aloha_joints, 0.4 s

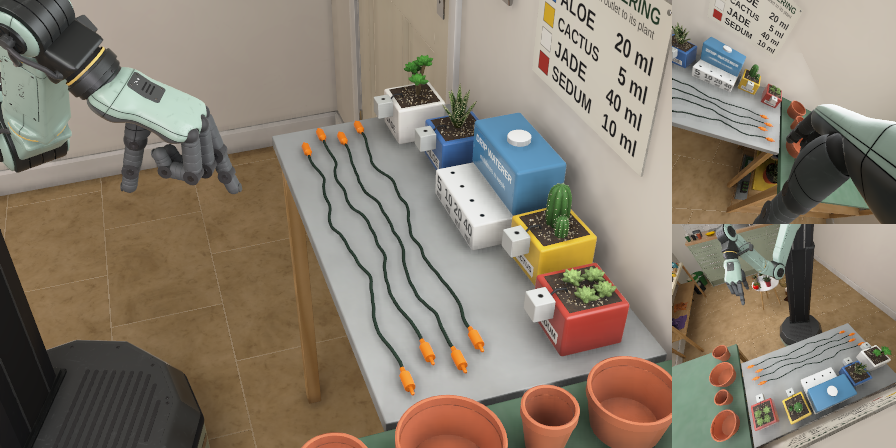R joints 50 28 116 31 -115 -30, 496 -330 327, 0 0 -100, 100 0 0, 81, tips 20 -13 147, 20 121 150, 8 53 90, -13 48 80. Torso joints 748. Camera 792 -1160 907, -10 79 -61, 99 9 -5
[0.873, 0.491, 2.026, 0.533, -2.005, -0.518, 0.70, 0.020, -0.013, 0.147, 0.020, 0.121, 0.150, 0.008, 0.053, 0.090, -0.013, 0.048, 0.080, 0.748]

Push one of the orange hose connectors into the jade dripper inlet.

[0.874, 0.495, 2.028, 0.535, -2.011, -0.515, 0.70, 0.019, -0.013, 0.148, 0.020, 0.125, 0.148, 0.008, 0.053, 0.089, -0.013, 0.048, 0.080, 0.709]
